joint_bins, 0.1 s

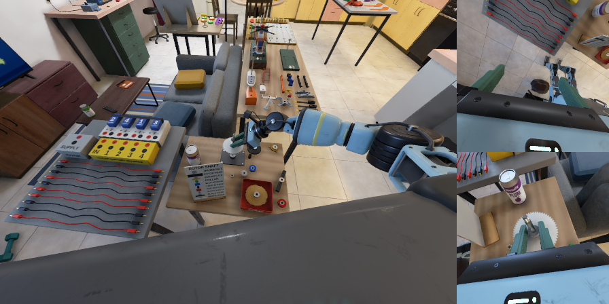R joints 89 38 -90 80 -68 35 -54, 580 -104 126, 21 71 -67, 96 -29 -1, 23. L joints 43 118 7 117 126 -100 27, 309 430 510, 0 0 -100, 0 -100 0, 110. Torso joints 433. Base. Head -9 55. Camera 170 -12 652, 56 -9 -82, -16 -99 0

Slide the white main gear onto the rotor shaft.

120 123 132 118 131 128 117 23 128 128 128 128 128 128 128 255 128 128 128 128 128 128
